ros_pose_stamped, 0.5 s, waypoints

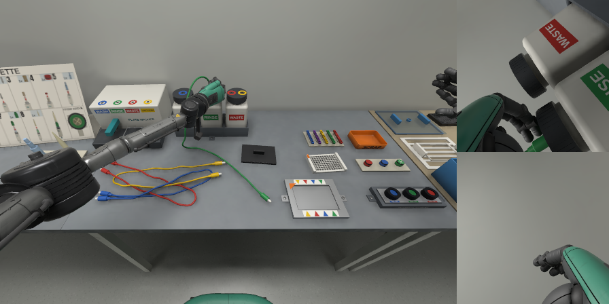R 470 -454 364, 50 86 8, 82 -50 29, 96, tips 15 -12 123, 21 106 124, 4 106 125, -13 107 122, -28 104 102. L 776 72 209, 95 29 -9, -29 96 0, 22, tips 15 -28 124, 23 -65 125, 6 -65 125, -10 -40 66, -21 -39 59. Base. Head 0 43. Camera 109 0 566, 68 0 -73, 0 -100 0
right_pose: {position: {x: 0.4695, y: -0.4539, z: 0.3642}, orientation: {x: -0.532, y: -0.421, z: -0.683, w: 0.271}}
right_gripper: {position: 0.0960}
right_thumb: {thumb_x: 0.0150, thumb_y: -0.0121, thumb_z: 0.1231}
right_index: {index_x: 0.0211, index_y: 0.1056, index_z: 0.1242}
right_middle: {middle_x: 0.0040, middle_y: 0.1063, middle_z: 0.1253}
right_ring: {ring_x: -0.0125, ring_y: 0.1067, ring_z: 0.1216}
right_little: {little_x: -0.0281, little_y: 0.1044, little_z: 0.1022}
left_pose: {position: {x: 0.7759, y: 0.0723, z: 0.2092}, orientation: {x: -0.110, y: 0.731, z: 0.100, w: 0.666}}
left_gripper: {position: 0.0222}
left_thumb: {thumb_x: 0.0153, thumb_y: -0.0281, thumb_z: 0.1243}
left_index: {index_x: 0.0234, index_y: -0.0651, index_z: 0.1252}
left_middle: {middle_x: 0.0064, middle_y: -0.0654, middle_z: 0.1253}
left_ring: {ring_x: -0.0100, ring_y: -0.0401, ring_z: 0.0656}
left_little: {little_x: -0.0211, little_y: -0.0392, little_z: 0.0592}
base: {forward: 0.0000, left: 0.0000, turn_left: 0.000}
head: {pan: 0.001, tilt: 0.756}

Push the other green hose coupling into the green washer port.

right_pose: {position: {x: 0.4696, y: -0.4538, z: 0.3639}, orientation: {x: -0.532, y: -0.421, z: -0.683, w: 0.271}}
right_thumb: {thumb_x: 0.0149, thumb_y: -0.0120, thumb_z: 0.1231}
left_pose: {position: {x: 0.6410, y: 0.0141, z: 0.2183}, orientation: {x: -0.195, y: 0.842, z: 0.070, w: 0.499}}
left_gripper: {position: 0.0224}
left_thumb: {thumb_x: 0.0153, thumb_y: -0.0288, thumb_z: 0.1243}
left_index: {index_x: 0.0234, index_y: -0.0650, index_z: 0.1252}
left_middle: {middle_x: 0.0061, middle_y: -0.0661, middle_z: 0.1254}
left_ring: {ring_x: -0.0101, ring_y: -0.0402, ring_z: 0.0658}
left_little: {little_x: -0.0209, little_y: -0.0395, little_z: 0.0590}
base: {forward: -0.0001, left: 0.0000, turn_left: 0.000}
